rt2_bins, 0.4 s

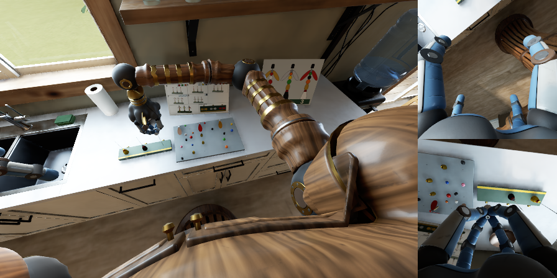R 587 112 188, 0 0 -100, 69 72 0, 9, tips 0 -14 179, 15 0 178, 0 15 179, -14 0 178. L 265 361 484, 0 0 -100, 15 -99 0, 195, tips 0 110 179, 110 0 179, 0 -110 179, -110 0 179. Base. Camera 102 -18 750, 52 -17 -84, -30 -95 0

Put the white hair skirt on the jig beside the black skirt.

0 128 128 93 128 128 128 255 128 128 128 128 128 128 128 128 128 128 128 128 128 128 128 128 128 128 0 128 128 128 128 128 128 128 128 128 128 128 128 128 128 128
